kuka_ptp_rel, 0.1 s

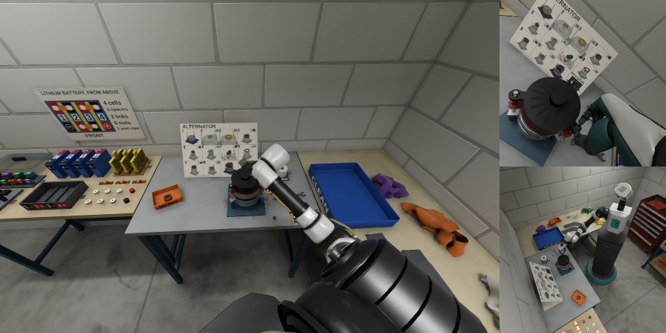R joints 8 35 111 14 -87 38, 459 -427 182, -1 0 -100, 86 -51 0, 8, tips 15 31 124, 16 62 126, 6 45 63, -10 41 56, -22 41 51. Torso joints 443. Base. Head -37 41. Camera 58 -56 733, 60 -45 -66, -60 -80 0

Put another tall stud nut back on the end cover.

GRIP(8.6)
SET_middle({middle_x 0.0, middle_y -2.0, middle_z 3.0})
SET_ring({ring_x -0.1, ring_y -1.0, ring_z 0.0})
SET_little({little_x 0.0, little_y 0.0, little_z 3.0})
